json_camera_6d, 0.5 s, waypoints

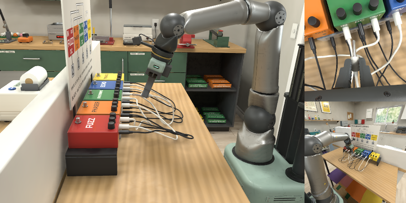R -20 -29 883, -36 86 37, 12 -35 93, 13. Camera 409, 3 -94 -35
{"arm": {"position": [-0.020, -0.029, 0.883], "rotation": [-0.924, -0.383, -0.019, 0.124, -0.346, 0.930], "gripper": 0.013}}

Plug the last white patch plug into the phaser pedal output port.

{"arm": {"position": [-0.039, 0.017, 0.847], "rotation": [-0.926, -0.326, -0.188, -0.066, -0.350, 0.934], "gripper": 0.000}}
